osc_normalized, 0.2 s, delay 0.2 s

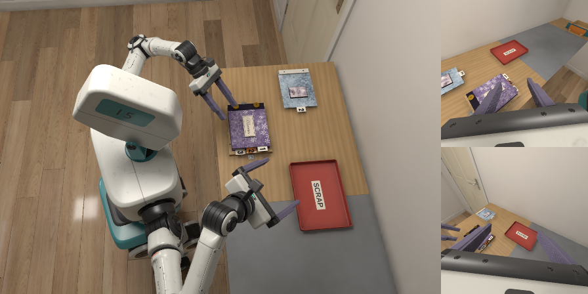R 385 -267 1273, 77 25 -58, 21 -97 -13, 128. L 401 117 1048, 35 -67 -65, -78 -59 20, 70. Base. Camera 108 -504 2193, 17 39 -91, 93 -37 1

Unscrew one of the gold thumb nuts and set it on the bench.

[0.000, 0.000, 0.000, 0.000, 0.000, 0.000, -1.00, 0.063, 0.068, -0.163, 0.200, 0.050, -0.103, 0.25, 0.000, 0.000, 0.000]
